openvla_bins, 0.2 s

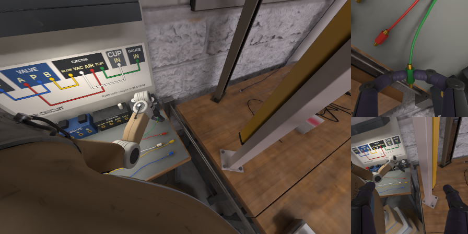R 330 71 106, -49 -31 82, 87 -15 46, 126, tips 0 -74 146, 0 74 147. L -115 23 771, 18 48 86, -92 -23 32, 8, tips 0 13 130, 0 -11 131. Base. Head 27 51. Camera 671, 0 -63 -78

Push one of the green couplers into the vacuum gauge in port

128 128 128 128 128 128 255 128 128 128 128 128 128 127 123 133 123 115 102 0 128 127 127 128 129 127 128 128 128 128 128
